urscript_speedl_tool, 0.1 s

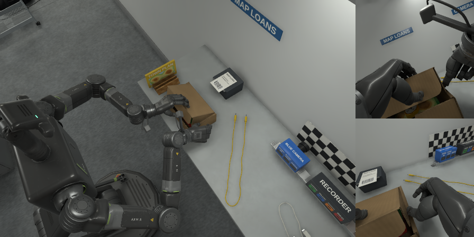R 5 1094 557, 10 74 67, 99 0 -14, 15, tips 17 26 124, 15 69 126, 7 44 74, -10 40 66, -21 39 60. L -81 1046 617, 75 65 8, -59 72 -37, 42, tips 16 -18 124, 21 -75 125, 4 -76 125, -12 -77 122, -27 -75 109. Base. Camera 1185, -9 87 48, 99 10 0

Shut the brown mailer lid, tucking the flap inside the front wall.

speedl(in_tool([-0.002, -0.003, -0.002, 0.00, 0.00, 0.00]), a=5) # right
rq_move(191) # right
set_thumb([0.000, 0.000, 0.000]) # right
set_index([0.000, 0.000, 0.000]) # right
set_middle([0.000, 0.000, 0.000]) # right
set_ring([0.000, 0.000, 0.000]) # right
set_little([0.000, 0.000, 0.000]) # right
speedl(in_tool([-0.010, 0.048, 0.022, 0.00, 0.00, 0.00]), a=5) # left
rq_move(198) # left
set_thumb([-0.002, 0.023, 0.007]) # left
set_index([0.000, 0.000, 0.000]) # left
set_middle([0.000, 0.000, 0.000]) # left
set_ring([0.000, 0.000, 0.000]) # left
set_little([0.000, 0.000, 0.000]) # left
set_base([0.000, 0.000, 0.00])
